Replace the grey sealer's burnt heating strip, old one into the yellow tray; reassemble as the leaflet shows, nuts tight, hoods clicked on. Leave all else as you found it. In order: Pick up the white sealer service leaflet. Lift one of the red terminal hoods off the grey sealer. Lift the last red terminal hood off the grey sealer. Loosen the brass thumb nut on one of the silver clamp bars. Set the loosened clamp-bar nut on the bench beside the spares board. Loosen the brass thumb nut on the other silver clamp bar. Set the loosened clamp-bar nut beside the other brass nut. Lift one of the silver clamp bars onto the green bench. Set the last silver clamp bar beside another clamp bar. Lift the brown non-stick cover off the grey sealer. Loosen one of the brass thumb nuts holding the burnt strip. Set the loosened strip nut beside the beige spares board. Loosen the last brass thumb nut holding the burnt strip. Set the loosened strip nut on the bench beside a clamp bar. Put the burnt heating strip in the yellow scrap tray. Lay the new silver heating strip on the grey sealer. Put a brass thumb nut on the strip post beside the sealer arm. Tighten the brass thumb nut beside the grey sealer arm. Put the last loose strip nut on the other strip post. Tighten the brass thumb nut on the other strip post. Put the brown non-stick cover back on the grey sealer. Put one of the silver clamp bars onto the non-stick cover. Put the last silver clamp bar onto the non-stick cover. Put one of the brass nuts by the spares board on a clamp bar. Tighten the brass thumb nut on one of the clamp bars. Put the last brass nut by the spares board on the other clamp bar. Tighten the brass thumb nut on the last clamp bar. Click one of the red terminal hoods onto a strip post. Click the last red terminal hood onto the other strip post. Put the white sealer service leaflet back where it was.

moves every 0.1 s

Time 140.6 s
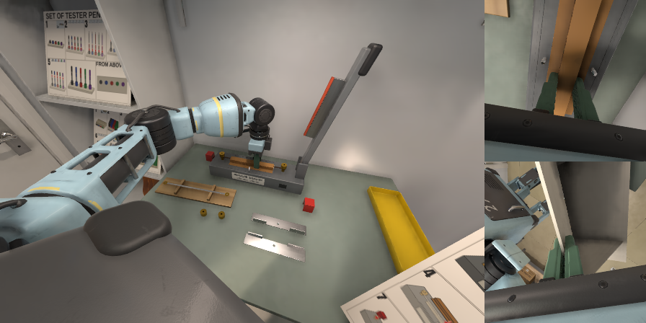C539 R599551233453587484582550528003e622520167 L514604375500600500530500595021e444547342 E537539

hold
hold
L500493500
L500485499
L499481497
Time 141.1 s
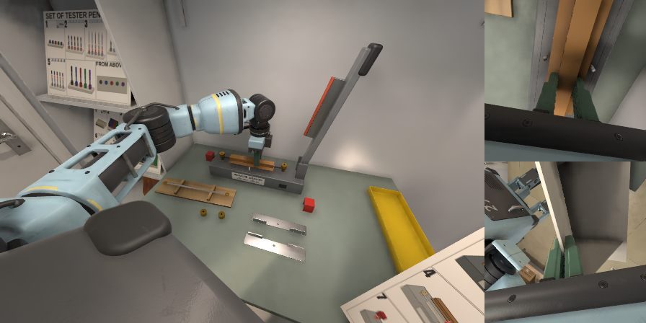C539 R599551233453587484582550528003e622520167 L514600374500600500530500595021e444546342 E537539

L498482492
L498486479e490491500
L500491466
L505501457
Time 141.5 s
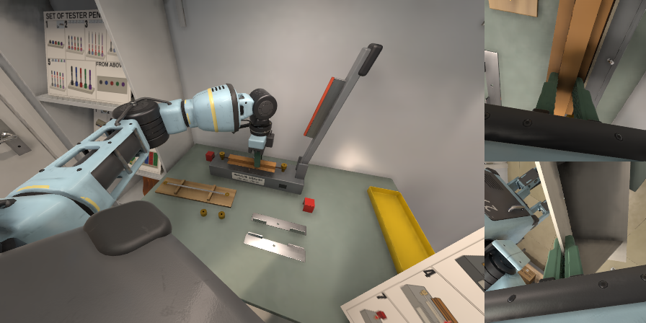C539 R599551233453587484582550528003e623520167 L514595364500600501529499596021e440543342 E537539

L512512455
L520523459
L524529466
L525533475e523512499
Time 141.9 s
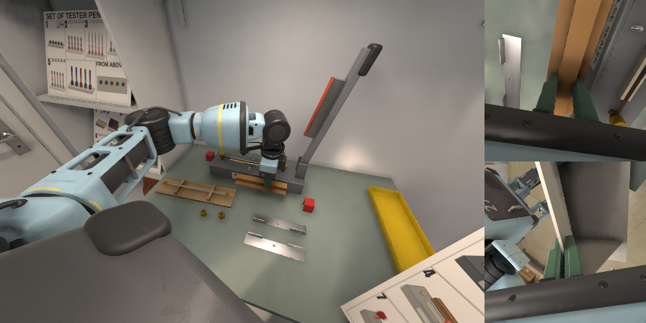C539 R599551233453587484582550528003e622520167 L522605347500600500530500596021e444548342 E537539

L522534484
L515530492
L507525497
L502517500
